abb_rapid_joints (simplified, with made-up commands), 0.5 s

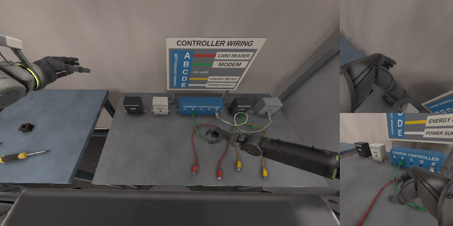R joints 35 74 -83 114 59 -3 50, 380 -195 73, -11 66 -75, 99 16 0, 19, tips 12 17 105, 13 61 105, 5 36 62, -8 33 56, -18 33 50. L joints -10 74 29 141 52 -64 121, 468 293 432, 62 -64 -45, -67 -73 11, 81, tips 13 10 103, 18 -89 104, 3 -89 105, -11 -90 102, -24 -88 86. Torso joints 824. Base. Camera 124 1 664, 57 1 -82, 2 -100 0
T_ROB_R: MoveAbsJ [34.8,74.2,-82.7,113.9,59.0,-2.6,50.2], v10, fine, tool0;
T_ROB_R: g_MoveTo 18.9;
T_ROB_R: Set_thumb [12.3,17.1,104.7];
T_ROB_R: Set_index [12.8,60.9,105.3];
T_ROB_R: Set_middle [5.5,36.4,62.5];
T_ROB_R: Set_ring [-8.3,33.5,55.5];
T_ROB_R: Set_little [-17.7,32.6,49.7];
T_ROB_L: MoveAbsJ [-9.9,73.7,29.4,141.0,52.1,-63.9,121.1], v10, fine, tool0;
T_ROB_L: g_MoveTo 80.6;
T_ROB_L: Set_thumb [12.6,10.3,103.3];
T_ROB_L: Set_index [17.8,-89.0,104.3];
T_ROB_L: Set_middle [3.3,-89.5,105.3];
T_ROB_L: Set_ring [-10.6,-90.1,102.1];
T_ROB_L: Set_little [-23.7,-87.9,85.7];
Set_torso [824.2];
Set_base [0.0,0.0,0.0];

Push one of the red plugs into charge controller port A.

T_ROB_R: MoveAbsJ [84.7,64.1,-142.0,110.1,47.2,13.6,64.9], v500, fine, tool0;
T_ROB_R: g_MoveTo 18.8;
T_ROB_R: Set_thumb [12.3,17.2,104.7];
T_ROB_R: Set_index [11.9,61.7,105.6];
T_ROB_R: Set_middle [5.5,36.4,62.6];
T_ROB_R: Set_ring [-8.3,33.5,54.7];
T_ROB_R: Set_little [-17.5,32.6,49.7];
T_ROB_L: MoveAbsJ [-9.9,73.6,29.4,141.0,52.1,-63.8,121.0], v10, fine, tool0;
